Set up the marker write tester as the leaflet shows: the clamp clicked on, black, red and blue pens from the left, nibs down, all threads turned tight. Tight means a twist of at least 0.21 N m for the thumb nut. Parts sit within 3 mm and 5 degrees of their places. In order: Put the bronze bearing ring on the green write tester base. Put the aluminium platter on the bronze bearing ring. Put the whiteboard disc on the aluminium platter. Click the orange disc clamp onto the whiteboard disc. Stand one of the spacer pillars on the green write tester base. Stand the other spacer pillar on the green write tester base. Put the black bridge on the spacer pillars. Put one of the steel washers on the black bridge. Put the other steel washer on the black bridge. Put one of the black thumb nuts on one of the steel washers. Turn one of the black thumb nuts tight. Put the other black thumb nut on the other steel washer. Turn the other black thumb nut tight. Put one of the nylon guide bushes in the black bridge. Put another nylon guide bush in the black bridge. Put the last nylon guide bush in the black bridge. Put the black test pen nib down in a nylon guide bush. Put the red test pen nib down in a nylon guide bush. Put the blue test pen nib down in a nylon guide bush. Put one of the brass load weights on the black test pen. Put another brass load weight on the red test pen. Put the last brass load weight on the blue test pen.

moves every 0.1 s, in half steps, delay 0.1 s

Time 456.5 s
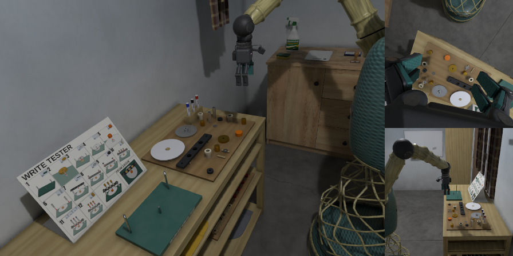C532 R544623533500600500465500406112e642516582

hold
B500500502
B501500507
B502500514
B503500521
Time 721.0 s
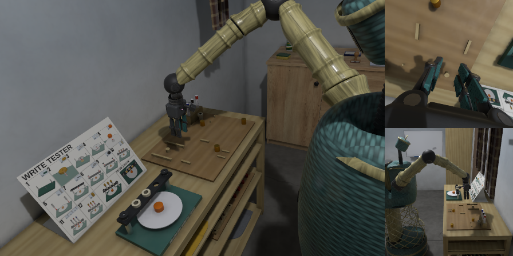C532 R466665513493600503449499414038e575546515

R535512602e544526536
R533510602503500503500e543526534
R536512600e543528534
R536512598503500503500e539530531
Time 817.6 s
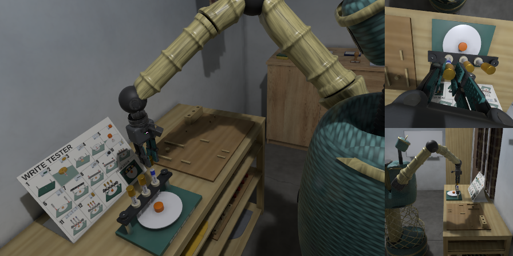C532 R444645437500600500433500426023e543530472

R500510500e496504501
R500512500e496504499
R500510500e496504501
R500510500e496504501
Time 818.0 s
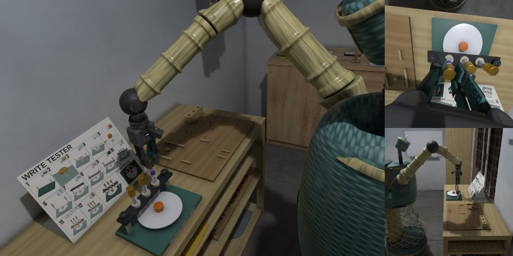C532 R443648437500600500433500426023e542531473

R500510500e496504499
R500510500e496504499
R500510500e496502501
R501510498e494502500
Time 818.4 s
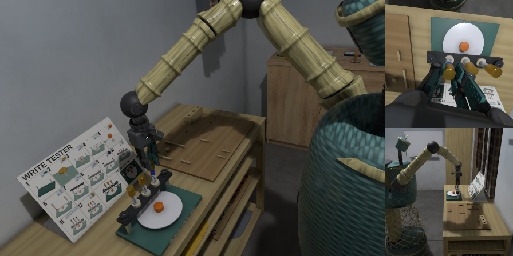C532 R443650438500600500433500426023e541532473

R501510498e496504499
R501510498e496504499
R500510500e496504499
R499510498e494504498
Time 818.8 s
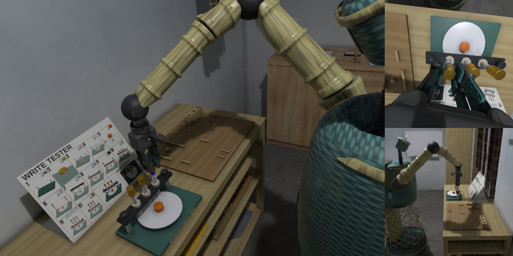C532 R443653437500600500433500426023e540533473

R497510495e492506498
R499508498e494504498
R501508498e496502499
R502506499e498502499
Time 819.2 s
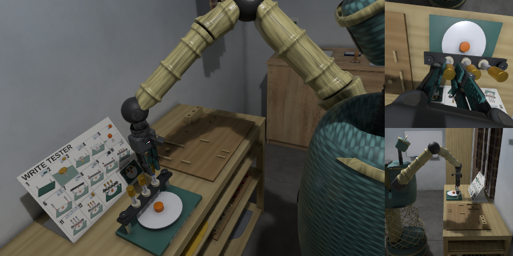C532 R443655437500600500433500426023e538534472

R501504498e498502499
R500502500e498500501
Re499500502
hold
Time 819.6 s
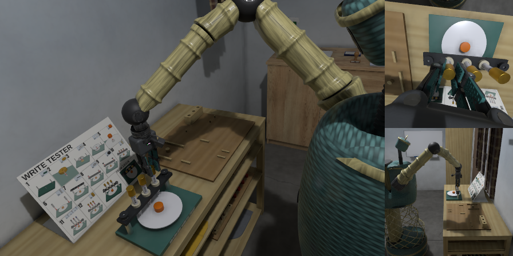C532 R443656437500600500433500426023e538534472

hold
R500500500502500501521
hold
R501500498500500500500
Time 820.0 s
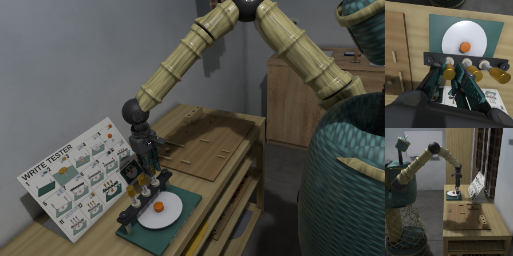C532 R443656437500600500433500426037e538534472

hold
hold
R500494500
R500484500
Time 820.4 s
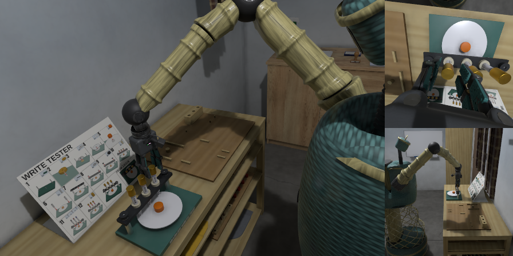C532 R443656437500600500433500426044e538534472

R500468500
R499456498500498500500
R490444489500492500500e512490501
R478436482500486500500e504496501
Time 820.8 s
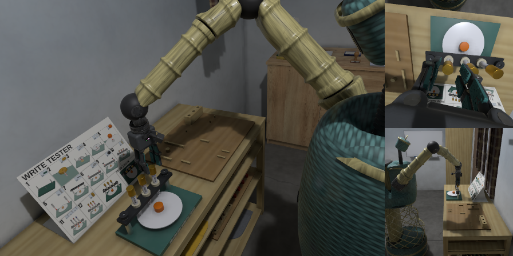C532 R443650437500600500433500426044e541532472

R469440477500482500500e495500495
R465450474500482500500e487504488
R469462475500484500500e483506487
R473470478500488500500e485506488
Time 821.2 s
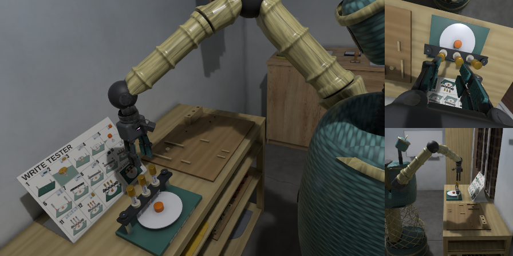C532 R437637432500600500442500418044e540531471

R478480482500492500500e487508488
R483490487500496500500e488508491
R490498491500498500500
R495502495
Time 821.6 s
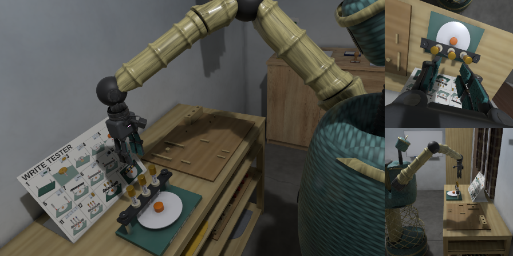C532 R432633429500600500448500415044e537533468

R499502498
hold
hold
hold
R505498503500500500493
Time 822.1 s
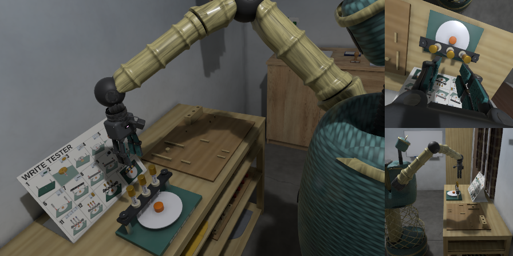C532 R431633428500600500448500414044e536533468

R511498507
R521508516
R531522525
R539540531
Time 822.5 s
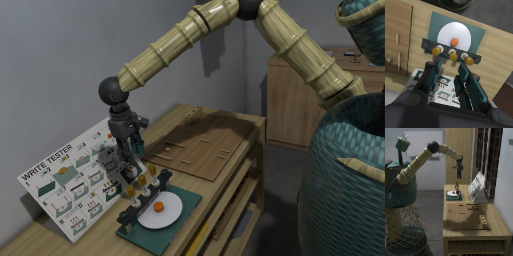C532 R436635431500600500448500414037e540532470

R541552533e518504534
R537558526e509510529
R525558521e501510521
R514552510e491512510
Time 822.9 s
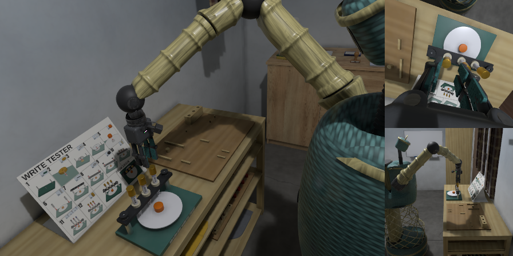C532 R443647437500600500448500414037e542533476

R504544501e485514502
R500534500e486512498
R500524500e490508499
R501514498e494506500
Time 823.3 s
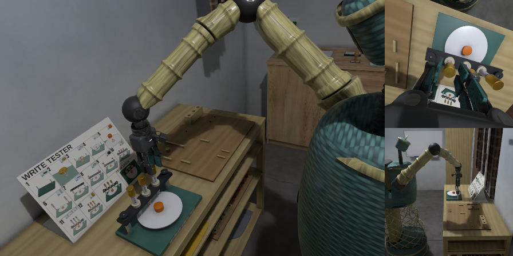C532 R444655438500600500448500414037e539536477

R501508498
R500504500
hold
hold
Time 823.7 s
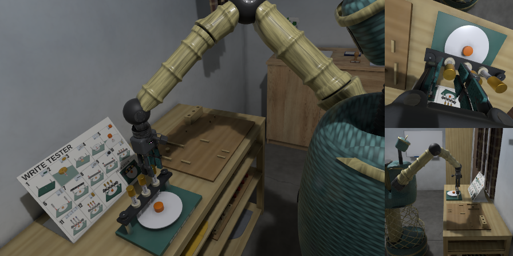C532 R444656438500600500448500414037e539536477

hold
R501500498500500500463
hold
hold
hold
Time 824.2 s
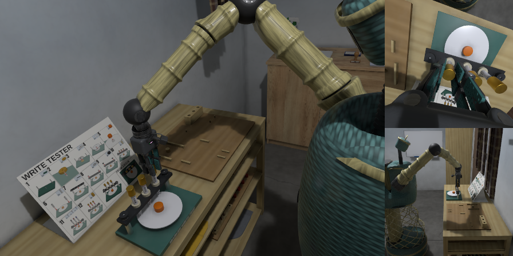C532 R444656438500600500448500414023e539536477

R500498500
R500496500
R499494498
R496494493
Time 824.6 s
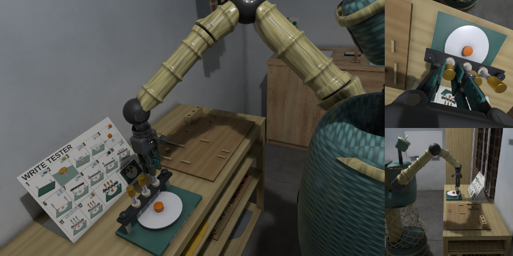C532 R444656438500600500448500414023e539536477

R496496491
hold
hold
R499500502
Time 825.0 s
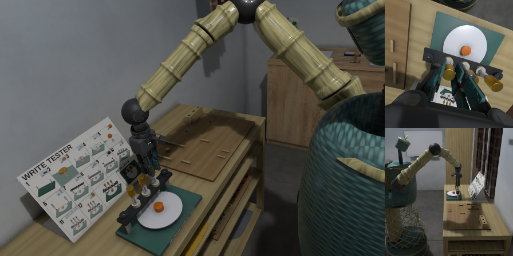C532 R443655436500600500448500414023e538536476

R499502502
R500504500
hold
hold
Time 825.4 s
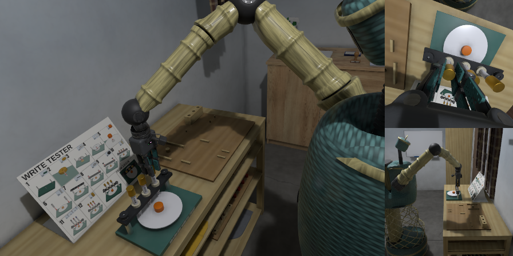C532 R443656437500600500448500414023e538536476

R500500500
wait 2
R502500499500500500521
hold
R500500500
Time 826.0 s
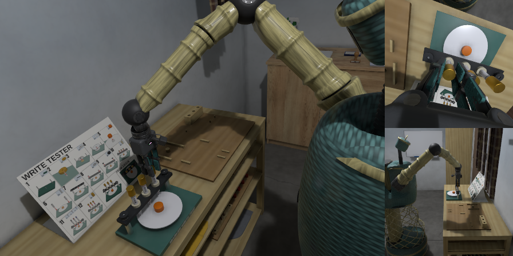C532 R443656437500600500448500414033e538536476

hold
R500496500
R501488498
R501476498
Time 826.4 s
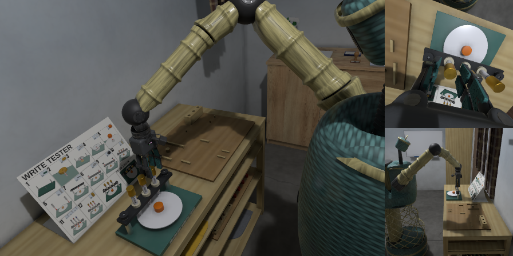C532 R443655437500600500448500414044e538536476

R500462500
R493446496e515486498
R483436487e508488492
R473438478e498490483
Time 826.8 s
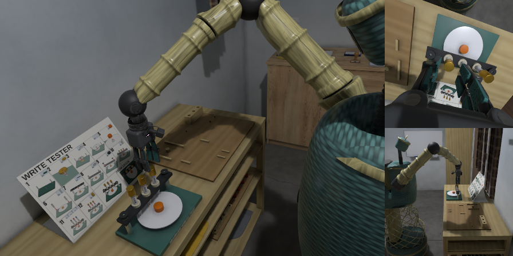C532 R442644436500600500448500414044e541533475

R467446475e490494477
R467456477e485498478
R471466478e485502479
R474478481e486504484
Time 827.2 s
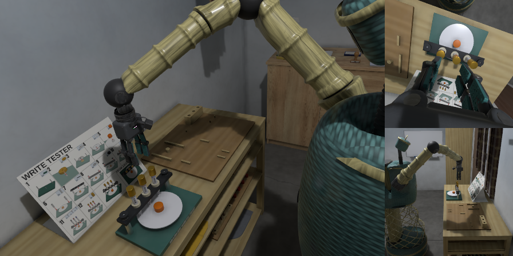C532 R435634430500600500448500414044e539532470

R479488484
R486494490
R493500494
hold
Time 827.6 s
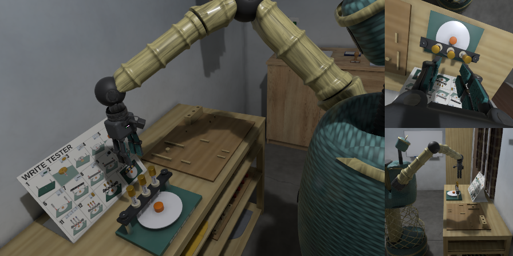C532 R431633428500600500448500414044e536533468

hold
R500500500
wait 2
R506498502500500500493
R511498507
R521508514
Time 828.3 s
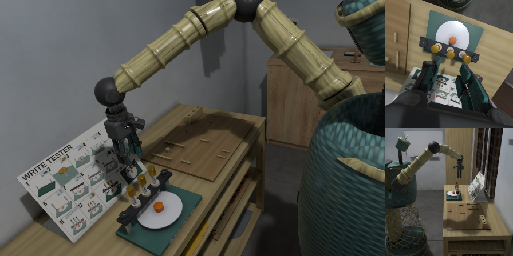C532 R432633428500600500448500414042e537533468

R530524520
R538542527
R542552530e517504531
R535558524e507508527
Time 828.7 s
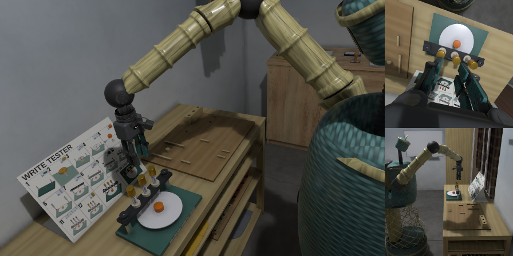C532 R438638432500600500448500414037e540532472

R525556517e500512516
R513552507e490514508
R504544501e485514502
R500534500e486510498
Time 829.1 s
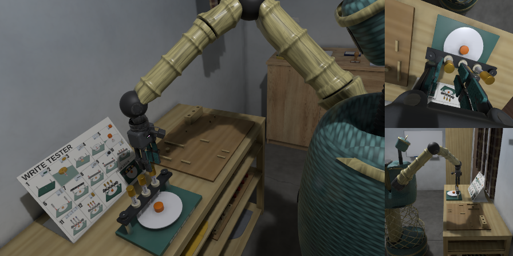C532 R444650436500600500448500414037e541534476

R500524500e490508499
R501514498e494506500
R501506498
R500502500
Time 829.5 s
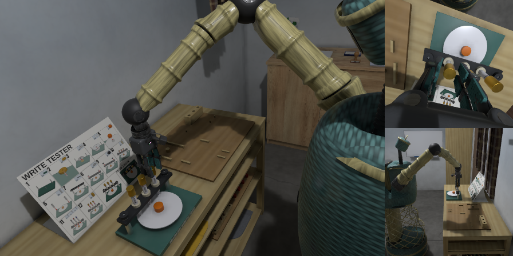C532 R444656436500600500448500414037e538536476

R500500500
hold
hold
R500500500500500500463
hold
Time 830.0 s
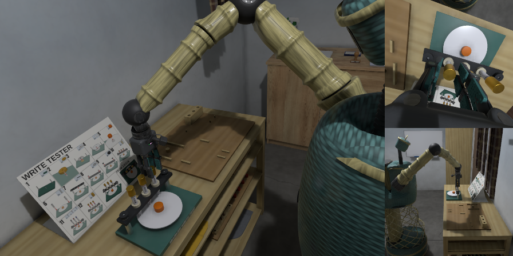C532 R444656436500600500448500414037e538536476

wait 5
R501498498
hold
R498498501
hold
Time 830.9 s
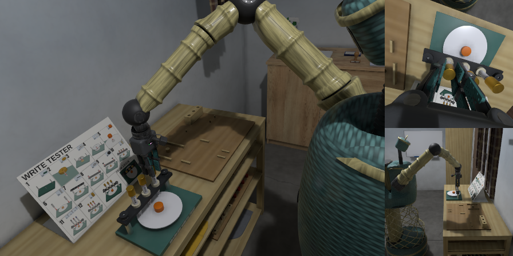C532 R443656436500600500448500414023e538536476

R497500503
hold
hold
hold
R500498500500500500517
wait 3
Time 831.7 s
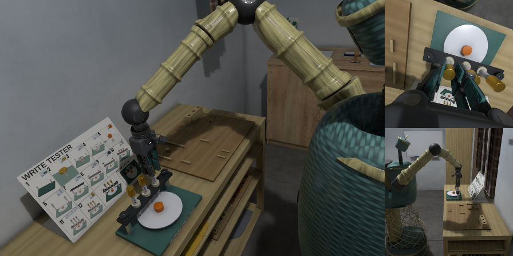C532 R443656437500600500448500414023e538536476

hold
hold
hold
hold
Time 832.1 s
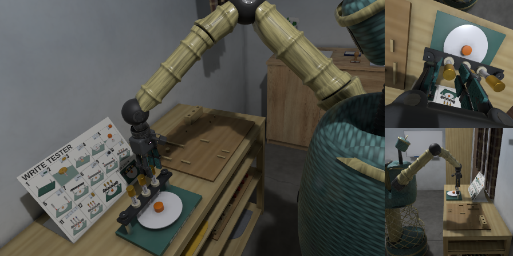C532 R443656437500600500448500414040e538536476

hold
hold
R499500498500500500460
hold
R499500498
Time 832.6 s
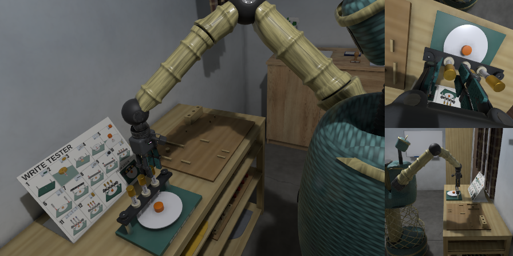C532 R443656437500600500448500414034e538536476

hold
R500498500
R500496500
hold
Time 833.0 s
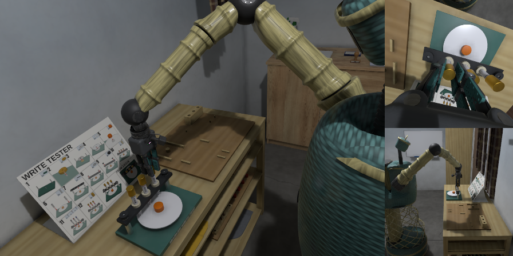C532 R443656437500600500448500414023e538537476

R498496499
hold
hold
hold
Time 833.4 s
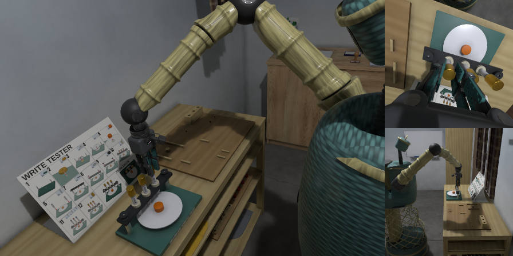C532 R442655437500600500448500414023e538536476

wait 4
R502502499
R504502499
R504502501
R506500502
hold
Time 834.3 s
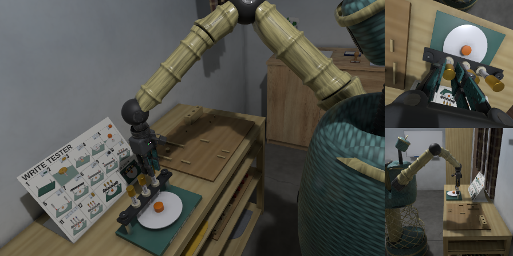C532 R443656437500600500448500414023e538536476

R504500499
hold
hold
hold
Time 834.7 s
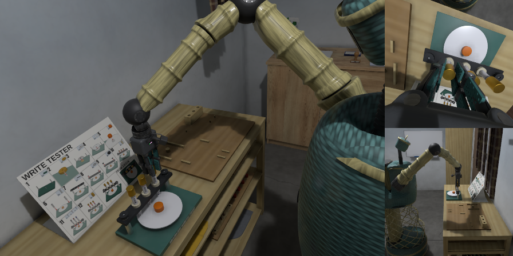C532 R444656437500600500448500414023e539536476

hold
hold
R500500500500500500517
hold
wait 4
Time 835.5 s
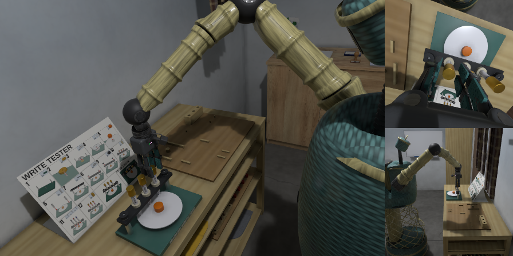C532 R444656437500600500448500414040e539536476

hold
hold
hold
R502500499502500501460
R504500499
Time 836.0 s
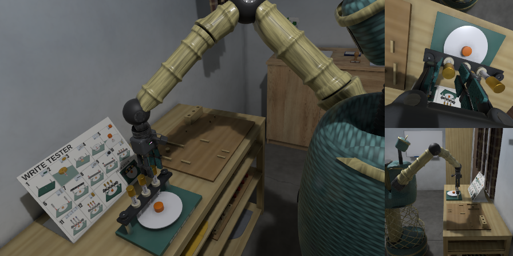C532 R444656437500600500448500414040e539536476

R502498499500500500500
hold
R500498500
R500496500
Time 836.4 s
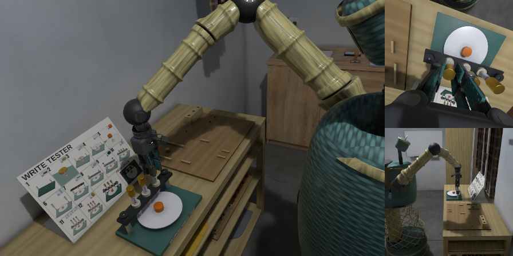C532 R444656437500600500448500414023e539536476

R502494501
hold
R502498499
hold
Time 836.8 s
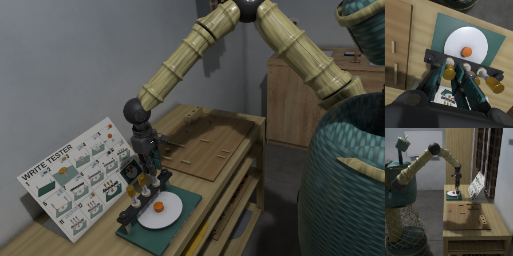C532 R445655437500600500448500414023e539535476

hold
hold
R502498501
hold
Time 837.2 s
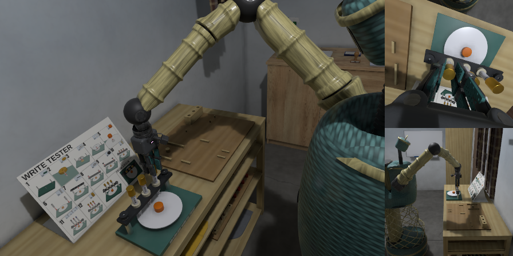C532 R445655437500600500448500414023e539535476

hold
hold
hold
R501500498
R501502498
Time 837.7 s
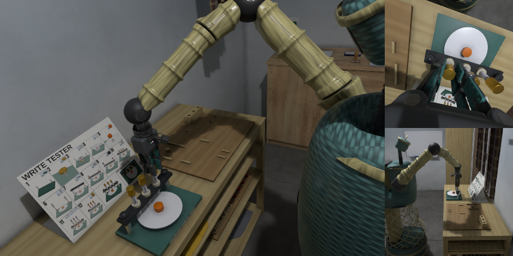C532 R445655437500600500448500414023e540535476

R500504500
hold
R498500499
R496498499
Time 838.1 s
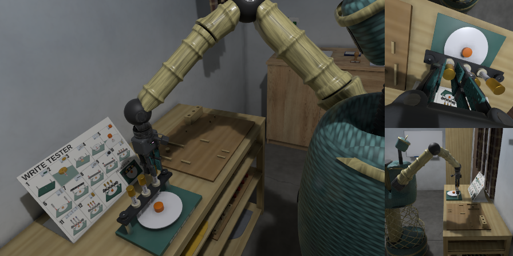C532 R445656437500600500448500414023e539535476

R494500498
R492500500
R494500500
R496498499
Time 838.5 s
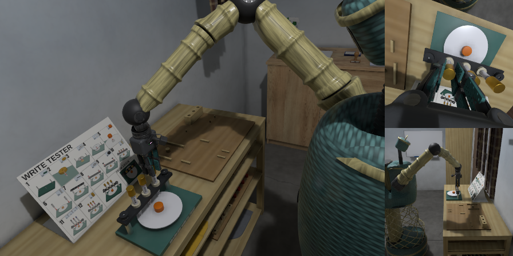C532 R443656437500600500448500414023e538536475

hold
hold
R500500500
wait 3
R502498499
R506496500
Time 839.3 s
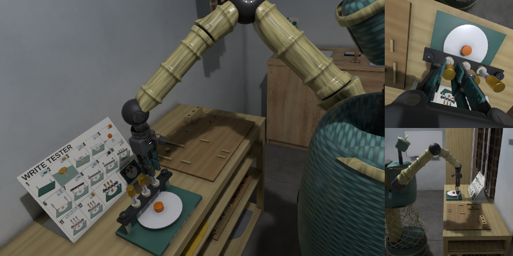C532 R443656437500600500448500414023e538536475

R508494500
R508496500
R506498500
R504498499
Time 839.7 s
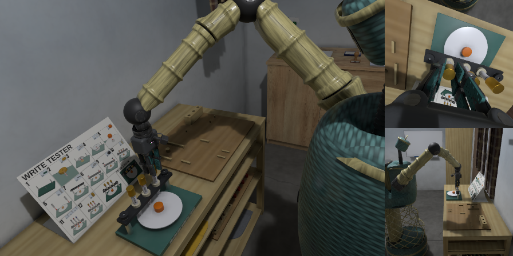C532 R445656437500600500448500414023e539535476

hold
hold
R500502500e498506508
hold
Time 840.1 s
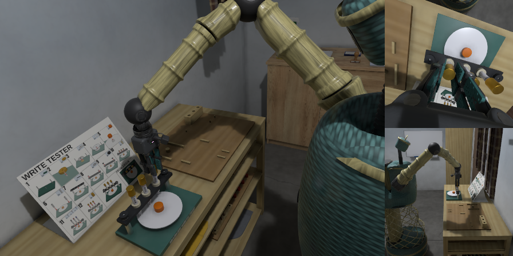C532 R445655437500600500448500414023e540535475

R500502500
R501502498
hold
R500500500
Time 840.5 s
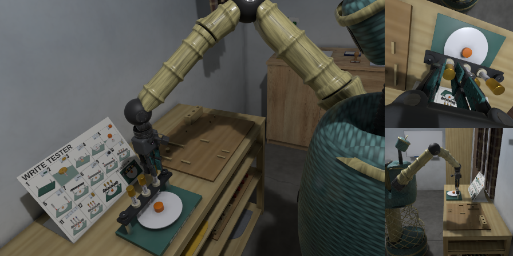C532 R445656437500600500448500414023e539535477

hold
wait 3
R498500499
R496500499
R494500498
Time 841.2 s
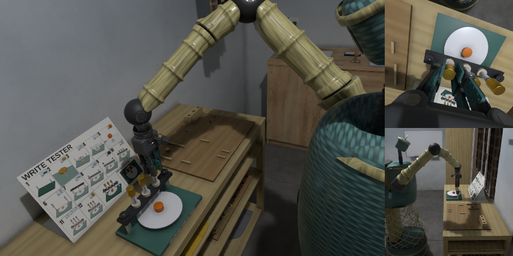C532 R445656437500600500448500414023e539536476

R494500498
R496500501
R496500501
hold
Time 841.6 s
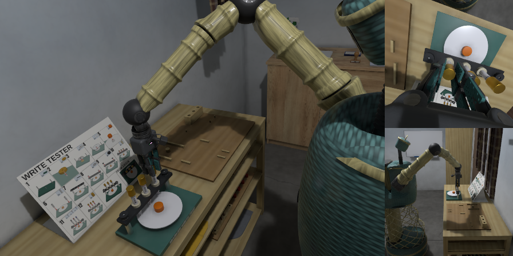C532 R444656437500600500448500414023e538536476

R498500499
R498500499
hold
hold
hold
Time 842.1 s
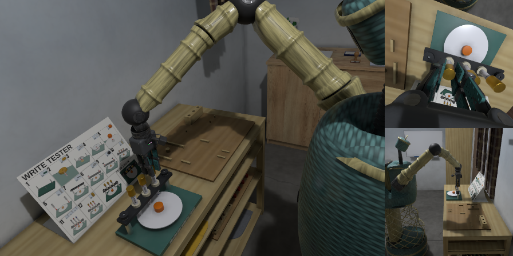C532 R443656437500600500448500414023e538536476

R500498500
hold
hold
R498498499
hold
